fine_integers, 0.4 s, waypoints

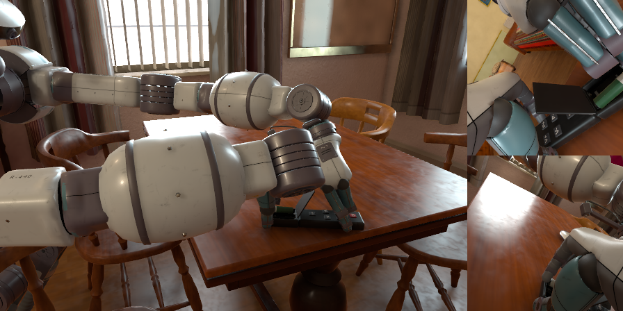R 922 -161 32, -6 26 -96, 1 97 26, 15, tips 21 33 153, 23 83 155, 9 54 93. L 1079 -142 21, 35 2 -94, -14 99 -3, 27, tips 20 -25 153, 22 -89 154, 9 -56 79. Camera 930 -784 403, -12 92 -37, 99 12 0
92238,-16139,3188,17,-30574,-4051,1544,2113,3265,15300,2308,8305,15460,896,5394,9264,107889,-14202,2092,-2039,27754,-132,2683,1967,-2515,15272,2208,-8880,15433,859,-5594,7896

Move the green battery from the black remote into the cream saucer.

93028,-16106,2900,161,-30492,-4050,1557,2117,3306,15288,2297,8324,15463,890,5420,9269,108087,-14176,1067,-2034,27814,-91,1184,2390,-5631,14481,2714,-5780,14540,862,-5515,7958
